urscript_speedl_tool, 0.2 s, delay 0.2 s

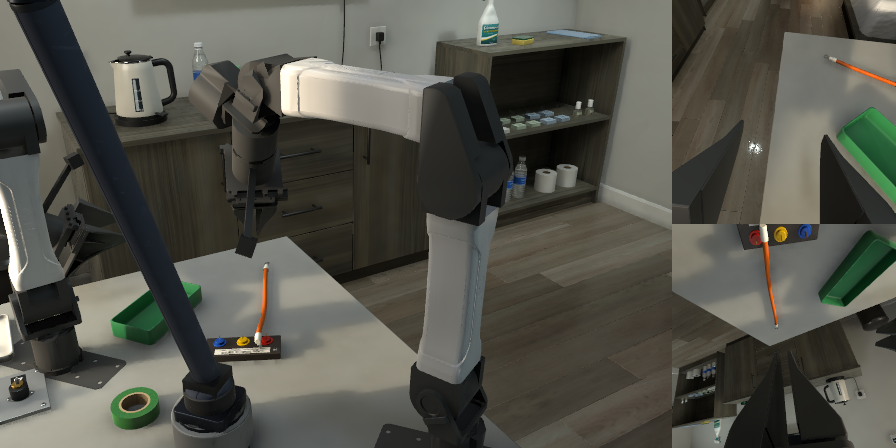R -120 380 803, -15 81 57, -98 -5 -19, 9. L -401 477 1020, 72 54 43, 45 10 -89, 75. Camera 584, 0 42 91, 100 1 0

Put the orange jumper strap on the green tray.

speedl(in_tool([0.079, -0.003, 0.090, 0.10, 0.00, 0.05]), a=5) # right
rq_move(133) # right
speedl(in_tool([0.000, 0.000, 0.000, 0.00, 0.00, 0.00]), a=5) # left
rq_move(0) # left
